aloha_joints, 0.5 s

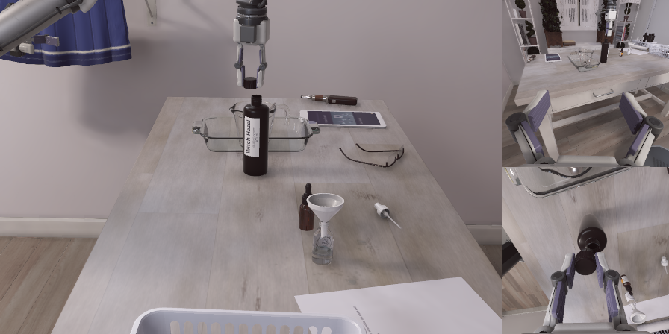R joints 126 10 47 -6 -79 133, 701 -348 1107, -1 0 -100, 65 -76 -1, 29. L joints 167 88 109 6 -42 74, 507 360 1087, 48 -88 -7, -88 -48 -2, 96. Torso joints 657. Camera -125 -1372 1452, 58 71 -39, 78 -63 1
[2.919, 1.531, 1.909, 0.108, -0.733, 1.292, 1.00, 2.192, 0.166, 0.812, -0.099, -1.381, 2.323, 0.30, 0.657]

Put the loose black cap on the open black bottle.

[2.919, 1.532, 1.908, 0.108, -0.734, 1.292, 1.00, 2.119, 0.171, 0.678, -0.093, -1.438, 2.305, 0.00, 0.657]
